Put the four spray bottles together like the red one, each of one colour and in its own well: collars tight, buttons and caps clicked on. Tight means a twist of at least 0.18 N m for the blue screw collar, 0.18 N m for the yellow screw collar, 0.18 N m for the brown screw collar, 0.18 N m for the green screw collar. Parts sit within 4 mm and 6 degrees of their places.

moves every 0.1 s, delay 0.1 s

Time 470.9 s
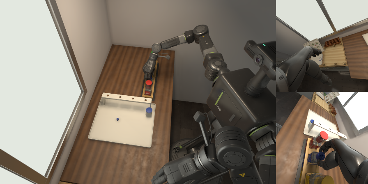C553 R515758486501600500433500426025t515527624i524566625m506567625r490543556l478542551e601679510 L521650285500600500596500529096t515512623i521394624m504394625r487393622l472396602e586657257

R500499498500529501500t500499500i500501500m500501500r500499501
R500499499501523500500t500499500
R500499499501522500500t500499500i500502500m500502500
R501499498500522500500t500498500i500503500m500502500
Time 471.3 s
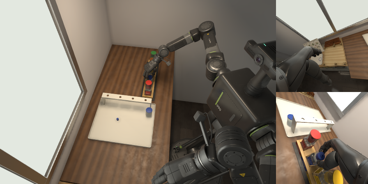C553 R515758486500600500408500460028t514525624i524568625m506568625r490542557l478542551e603672509 L520650285500600500596500529096t515512623i521394624m504394625r487393622l472396602e586657257

R500499497499517500500t500496500i500505500m500504500l500500501
R500498498500510501500t501493500i500507500m500507500r500500503l500499503
R500499499500499500500r500499503
R500499500500488500500r500499507l501498505e498503500
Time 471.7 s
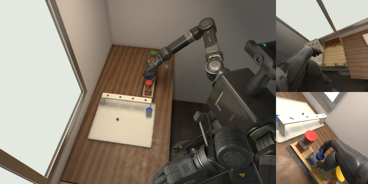C553 R516758485500600500402500479040t515520624i524574625m506574625r490542558l478541553e603669509 L520650285500600500596500529096t515512623i521394624m504394625r487393622l472396602e586657257

R500499500500481500500l500500503
R500499499500478500500r500500504l500501503
R500499498500478500500r500500502l500500502
R499499498501473500500
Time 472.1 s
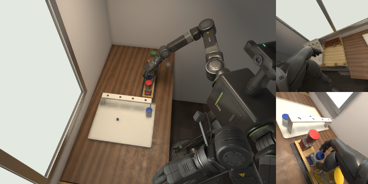C553 R516759486500600500411500454044t515517624i524576625m506576625r490541565l478541557e603674509 L520650285500600500596500529096t515512623i521394624m504394625r487393622l472396602e586657257

R500499499501463500500r500500501
R499498499500455500500l501500501
R499498499499449500500
R499499498500444500500
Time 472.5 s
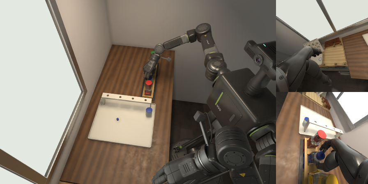C553 R515758486500600500448500415044t515517624i524576625m506576625r490541566l479540558e594681509 L521650285500600500596500529096t515512623i521394624m504394625r487393622l472396602e586657257

R500499498500442500500l500499501
R500499499501441500500
R500499499501441500500
R500500499501441500500
